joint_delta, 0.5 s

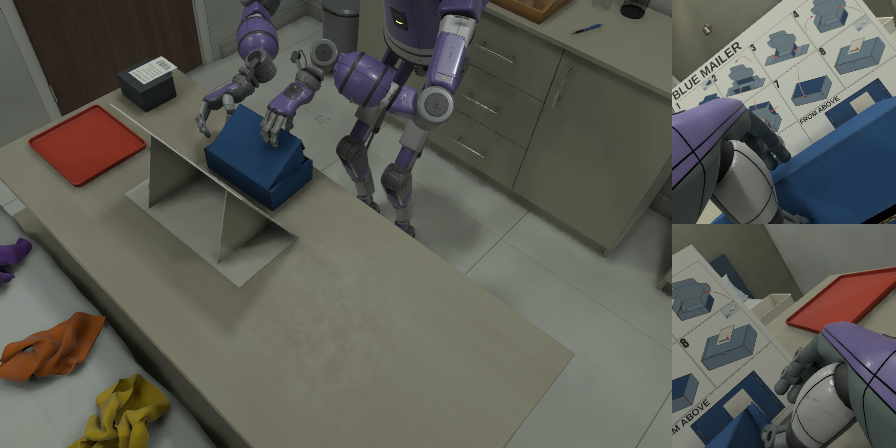R joints 62 41 -59 102 -16 -52 151, 627 -133 81, 69 59 -43, 65 -76 -1, 30, tips 16 24 124, 21 70 125, 5 69 125, -12 70 122. L joints 77 25 -62 112 6 -89 65, 567 34 128, 31 1 -95, -95 -3 -31, 54, tips 15 -11 124, 21 -80 125, 4 -81 125, -12 -81 122. Torso joints 417. Base. Camera 1312 852 1121, -49 -41 -77, -66 75 3

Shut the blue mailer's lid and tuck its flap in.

R499498497494498500497502t489498499i500500500m500499500r500500500 L477513465491437546536484t501494500i500499500m500500500r500499500
